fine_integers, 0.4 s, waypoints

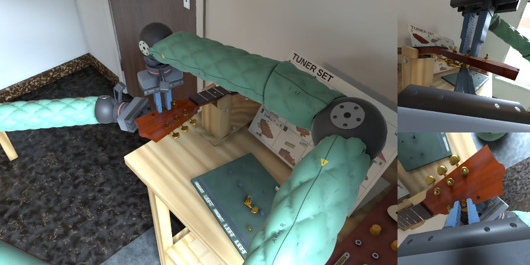R 730 160 1025, 0 -1 -100, -79 61 0, 16. L 730 170 973, 7 -98 17, -100 -7 0, 0. Base. Camera 73 -295 1719, 62 33 -71, 46 -89 -1
72964,16006,102496,13909,-28142,71,1615,72963,16951,97304,11239,-10538,13395,0,0,0,0

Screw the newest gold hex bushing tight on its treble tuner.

73001,15996,102528,25034,-18943,64,1615,72964,16898,97597,11126,-10433,13456,0,-1,-3,3
